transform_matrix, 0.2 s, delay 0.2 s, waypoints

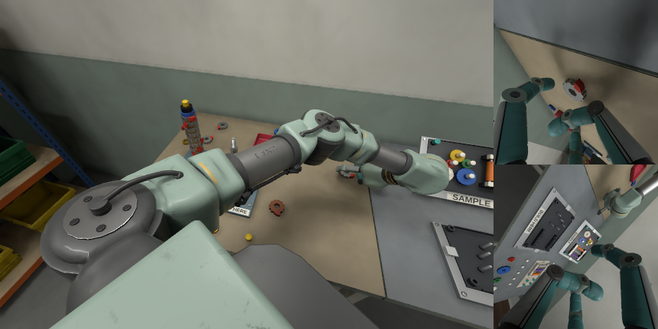R 482 -339 311, 51 50 -70, 50 50 71, 50, tips 0 28 102, 31 17 147, -31 18 147. L 651 134 24, 30 60 -74, -32 -67 -67, 63, tips 0 -28 102, 39 -23 147, -39 -23 146. Base. Head 46 47. Camera 81 55 549, 47 50 -73, 72 -69 0
right matrix: -0.702 0.501 0.507 0.482 0.713 0.495 0.497 -0.339 -0.003 0.710 -0.704 0.311; gripper: 0.050; thumb: 0.000 0.028 0.102; index: 0.031 0.017 0.147; middle: -0.031 0.018 0.147
left matrix: 0.898 -0.322 0.300 0.651 -0.440 -0.668 0.601 0.134 0.007 -0.672 -0.741 0.024; gripper: 0.063; thumb: 0.000 -0.028 0.102; index: 0.039 -0.023 0.147; middle: -0.039 -0.023 0.146
base: 0.000 0.000 0.000
head: 0.808 0.814

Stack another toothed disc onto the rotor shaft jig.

right gripper: 0.052; thumb: 0.000 0.028 0.101; middle: -0.032 0.019 0.148
left matrix: 0.898 -0.321 0.300 0.651 -0.440 -0.667 0.601 0.134 0.007 -0.672 -0.741 0.004; gripper: 0.064; index: 0.039 -0.023 0.148
base: 0.000 0.000 -0.001
head: 0.807 0.814
